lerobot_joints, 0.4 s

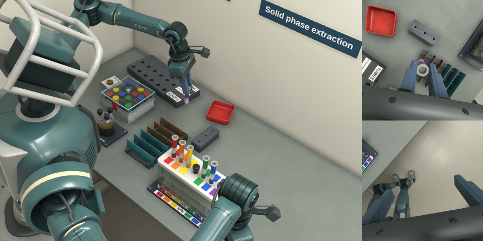R joints 101 77 -80 110 -81 108 -145, 381 -380 277, 0 0 -100, 0 -100 0, 110. L joints 113 55 -110 99 -78 72 1, 509 255 224, 20 -17 -97, -65 -76 0, 20. Torso joints 442. Base. Camera 59 -855 1188, 27 68 -68, 95 -32 6
{"right_j1.pos": 100.9, "right_j2.pos": 76.9, "right_j3.pos": -80.2, "right_j4.pos": 110.2, "right_j5.pos": -80.6, "right_j6.pos": 108.3, "right_j7.pos": -145.0, "right_grip.pos": 100, "left_j1.pos": 113.1, "left_j2.pos": 55.2, "left_j3.pos": -110.3, "left_j4.pos": 99.2, "left_j5.pos": -77.7, "left_j6.pos": 72.0, "left_j7.pos": 0.9, "left_grip.pos": 18, "t1.pos": 442.5, "forward.pos": 0.0, "left.pos": 0.0, "turn_left.pos": 0.0}

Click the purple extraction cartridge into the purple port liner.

{"right_j1.pos": 100.7, "right_j2.pos": 77.0, "right_j3.pos": -80.2, "right_j4.pos": 110.3, "right_j5.pos": -80.6, "right_j6.pos": 108.1, "right_j7.pos": -145.0, "right_grip.pos": 100, "left_j1.pos": 112.1, "left_j2.pos": 41.5, "left_j3.pos": -107.9, "left_j4.pos": 98.4, "left_j5.pos": -76.2, "left_j6.pos": 69.6, "left_j7.pos": 8.1, "left_grip.pos": 0, "t1.pos": 443.6, "forward.pos": 0.1, "left.pos": -0.1, "turn_left.pos": 0.0}
